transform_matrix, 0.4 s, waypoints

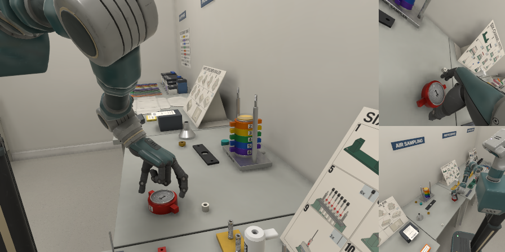R 247 -346 45, -13 -12 -98, 66 -75 1, 92, tips 15 -7 124, 24 99 126, 6 101 125, -10 40 66, -21 39 60. Base. Camera -11 -833 388, 56 77 -31, 80 -60 -5
matrix: 0.743 0.658 -0.127 0.247 0.646 -0.753 -0.122 -0.346 -0.176 0.009 -0.984 0.045; gripper: 0.092; thumb: 0.015 -0.007 0.124; index: 0.024 0.099 0.126; middle: 0.006 0.101 0.125; ring: -0.010 0.040 0.066; little: -0.021 0.039 0.060
base: 0.000 0.000 0.000

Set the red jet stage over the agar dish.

matrix: 0.736 0.665 -0.123 0.247 0.654 -0.746 -0.122 -0.347 -0.173 0.010 -0.985 0.018; gripper: 0.086; thumb: 0.015 0.000 0.125; index: 0.024 0.097 0.126; middle: 0.006 0.097 0.125; ring: -0.010 0.041 0.065; little: -0.021 0.039 0.058
